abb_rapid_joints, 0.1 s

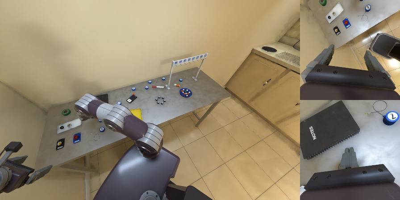R joints -8 63 14 69 -71 39 -52, 610 -248 18, 32 -56 -76, -87 -50 0, 2. L joints -2 -4 4 129 23 30 85, 403 137 296, 37 -20 -91, -92 -23 -32, 94. Torso joints 755. Base. Head -58 51. Camera -17 -65 775, 33 -53 -78, -85 -52 0
T_ROB_R: MoveAbsJ [-7.8,63.4,14.4,69.3,-70.9,39.3,-51.9], vmax, fine, tool0;
T_ROB_R: g_MoveTo 2.2;
T_ROB_L: MoveAbsJ [-1.6,-3.6,4.2,128.8,22.6,29.8,85.5], vmax, fine, tool0;
T_ROB_L: g_MoveTo 94.0;
Set_torso [754.7];
Set_base [0.0,0.0,0.0];
Set_head [-58.4,51.2];

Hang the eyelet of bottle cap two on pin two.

T_ROB_R: MoveAbsJ [-7.8,62.2,14.4,70.2,-70.5,39.4,-52.4], vmax, fine, tool0;
T_ROB_R: g_MoveTo 0.0;
